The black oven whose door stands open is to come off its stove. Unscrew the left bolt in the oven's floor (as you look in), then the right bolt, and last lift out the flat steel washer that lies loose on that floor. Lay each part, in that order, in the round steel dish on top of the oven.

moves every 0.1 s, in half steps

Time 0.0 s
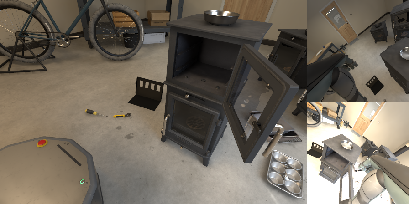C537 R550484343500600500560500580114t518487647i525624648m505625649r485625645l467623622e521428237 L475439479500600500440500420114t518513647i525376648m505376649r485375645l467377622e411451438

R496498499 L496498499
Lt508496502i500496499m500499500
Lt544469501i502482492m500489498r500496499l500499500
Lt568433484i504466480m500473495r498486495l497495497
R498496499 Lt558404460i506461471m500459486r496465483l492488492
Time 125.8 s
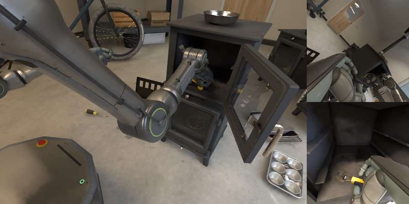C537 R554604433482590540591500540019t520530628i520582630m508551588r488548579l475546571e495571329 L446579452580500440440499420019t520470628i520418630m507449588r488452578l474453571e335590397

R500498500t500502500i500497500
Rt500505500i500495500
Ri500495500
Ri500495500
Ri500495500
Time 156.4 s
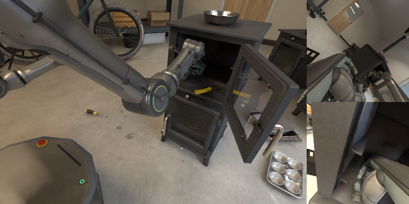C537 R548604448488597520561492579003t522540627i522568629m508553585r488549576l475548569e496564344 L446579452580500440440499420019t520470628i520418630m507449588r488452578l474453571e335590397

Rt498509498i501491497
Rm500500501r500500501
Rt498509497i502491496
Rt498509496l501500501
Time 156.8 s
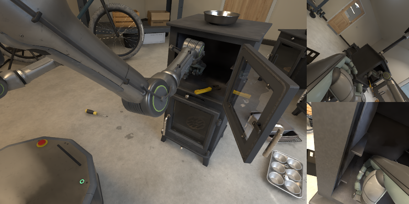C537 R548603448488597520561491579002t521540628i522568630m508552586r488549577l474548569e496564344 L446579452580500440440499420019t520470628i520418630m507449588r488452578l474453571e335590397

Rt497510496i503491496
Rt496511496i502491495m500500501
Ri502491495
Rt497511496
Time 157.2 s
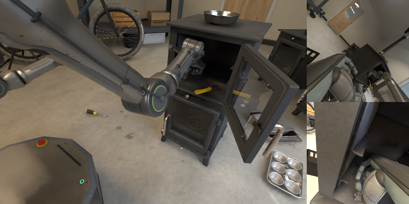C537 R547603448488597520561491579000t518541628i527565630m508552587r488549578l475548570e496564344 L446579452580500440440499420019t520470628i520418630m507449588r488452578l474453571e335590397

Ri500492496
Rt493502500i503502501
Rt492499500i505506502
Rt493498500i505507502
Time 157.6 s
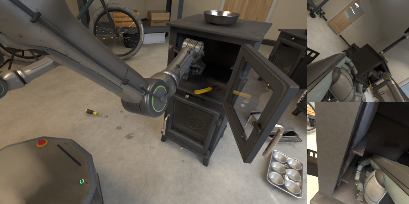C537 R548604448488597520561491579000t511543628i530564629m508552587r488549578l475548570e496564344 L446579452580500440440499420019t520470628i520418630m507449588r488452578l474453571e335590397

Rt500496499i501506500
Rt506495500i495505500
Rt511495500i491505500r500500501
Rt511497500i491503500
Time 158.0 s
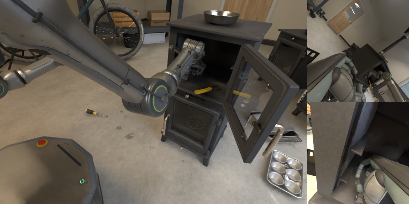C537 R548604448488597519561492579006t515538627i527571630m508552587r488549578l475548570e496564344 L446579452580500440440499420019t520470628i520418630m507449588r488452578l474453571e335590397

Rt506501499i494499499
Rt502506499i498493498
Rt501510498i501489497
Rt499509498i502490497
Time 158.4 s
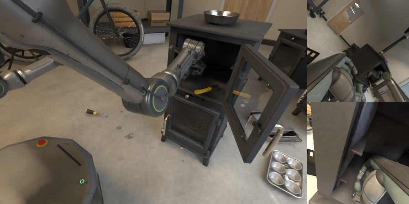C537 R548604448488597520561491579002t521540627i522568629m508552587r488549579l475548570e496564344 L446579452580500440440499420019t520470628i520418630m507449588r488452578l474453571e335590397

hold
Rt498509497i502491496
Rt497509496
Rt497510496i503491496
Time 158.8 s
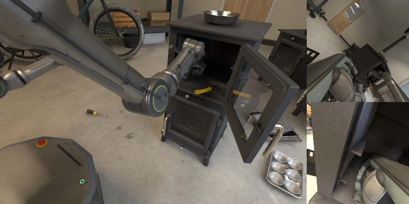C537 R548603448488597520561491579002t520541628i523567630m508552587r488549579l475548570e496564344 L446579452580500440440499420019t520470628i520418630m507449588r488452578l474453571e335590397

Rt497510496
Rt497511496i502490495
hold
Rt498511497i500492496
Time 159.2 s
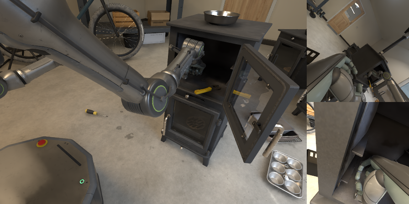C537 R547603448488597520561491579000t517542628i528564630m508552587r488549579l475548570e496564344 L446579452580500440440499420019t520470628i520418630m507449588r488452578l474453571e335590397

R503502499t495503500i503499500
Rt493500500i504502500
Rt494498499i505505500
Rt497497499i502505500
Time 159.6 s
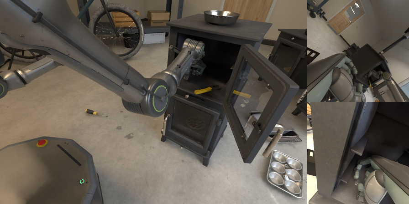C537 R548604448488597519561492579000t510542627i533566630m508552587r488549579l475548570e496564344 L446579452580500440440499420019t520470628i520418630m507449588r488452578l474453571e335590397

Rt503496500i497505500
Rt509496500i492505500
Rt512496500i490504500
Rt509499500i493501500
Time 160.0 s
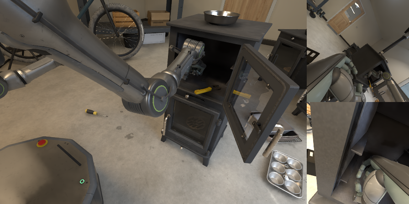C537 R548604448488597520561492579007t520537627i524572630m508552587r488549579l475548570e496564344 L446579452580500440440499420019t520470628i520418630m507449588r488452578l474453571e335590397

Rt504503499i497495499
Rt501509498i500490498
Rt500511497i501489497
Rt498509498
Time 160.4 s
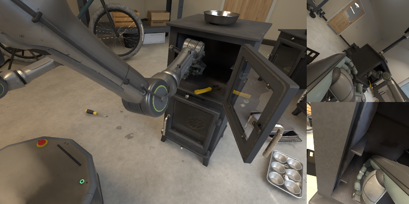C537 R548603448488597520561491579002t522540628i522568630m508552587r488549579l475548570e496564344 L446579452580500440440499420019t520470628i520418630m507449588r488452578l474453571e335590397

Ri502492496
Rt498509496
Rt497509496i503491495
Rt496510496i503491495
Ri503490495
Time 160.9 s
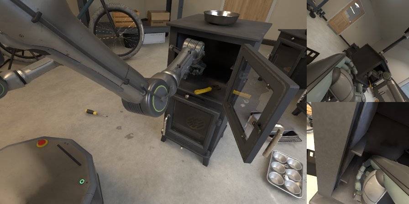C537 R548603448488597520561491579001t519541628i525566630m508552587r488549579l475548570e496564344 L446579452580500440440499420019t520470628i520418630m507449588r488452578l474453571e335590397

Rt497511497
hold
Rt498511496i499492496
Rt494501500i503500500
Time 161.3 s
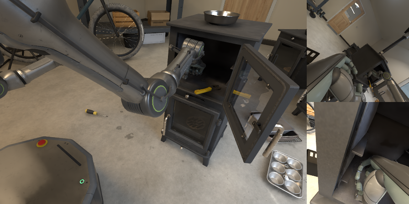C537 R547603448488597520561491579000t515542628i529564630m508552587r488549579l475548570e496564344 L446579452580500440440499420019t520470628i520418630m507449588r488452578l474453571e335590397

Rt493499499i505503500
Rt495498499i504505500
Rt501496500i500506500
Rt507495500i494505500
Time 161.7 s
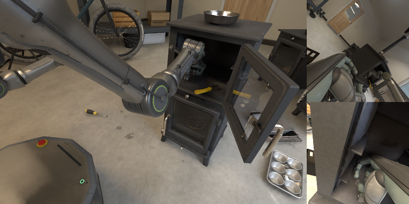C537 R548604448488597519561492579002t510541627i533568629m508552587r488549579l475548570e496564344 L446579452580500440440499420019t520470628i520418630m507449588r488452578l474453571e335590397

Rt511496500i490504500
Rt510498500i491502500
Rt506502500i495498500
Rt502507498i499492498
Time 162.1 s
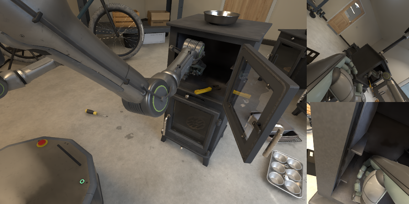C537 R548604448488597520561492579007t522537627i522571630m508552587r488549579l475548570e496564344 L446579452580500440440499420019t520470628i520418630m507449588r488452578l474453571e335590397

Rt500510497i501489497
Rt499509498i502491497
Rt498509497
Ri502491496
